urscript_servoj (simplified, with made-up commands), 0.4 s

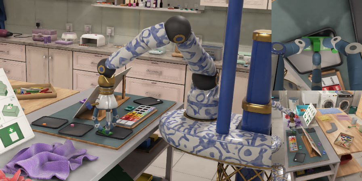R joints -85 47 -62 114 53 55 46, 386 258 38, -2 0 -100, 63 -78 -1, 27, tips 0 -22 146, 18 10 146, -19 11 146. Torso joints 484. Base. Camera -315 1576 608, 39 -88 -26, -91 -41 4
servoj([-1.4847, 0.8219, -1.0875, 1.9854, 0.9252, 0.9614, 0.7986])
rq_move(206)
set_thumb([0.000, -0.022, 0.146])
set_index([0.018, 0.010, 0.146])
set_middle([-0.019, 0.011, 0.146])
set_torso([0.484])
set_base([0.000, 0.000, 0.0000])

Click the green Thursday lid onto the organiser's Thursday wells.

servoj([-1.4828, 0.8228, -1.0832, 1.9884, 0.9293, 0.9559, 0.7954])
rq_move(250)
set_thumb([0.000, -0.011, 0.142])
set_index([0.004, 0.003, 0.139])
set_middle([-0.005, 0.003, 0.139])
